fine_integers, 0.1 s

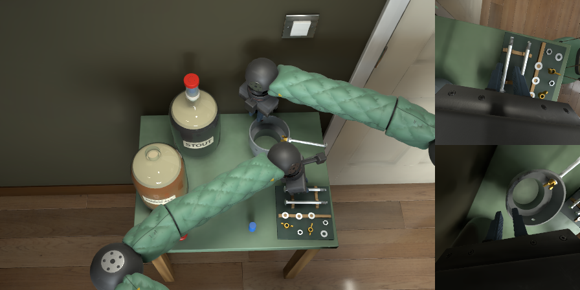R 940 129 146, 0 -1 -100, -80 -60 0, 20. L 716 26 66, -9 -41 -91, -98 21 0, 22. Base. Camera 299 372 1297, 44 -8 -90, -19 -98 0
93987,12949,14625,28003,-14107,23,1983,71590,2555,6602,17498,-21612,3820,2161,0,0,0

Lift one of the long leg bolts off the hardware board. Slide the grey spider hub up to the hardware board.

93847,12965,14746,28004,-14108,18,1983,71612,2689,6546,17499,-21614,3814,2161,-2,5,0
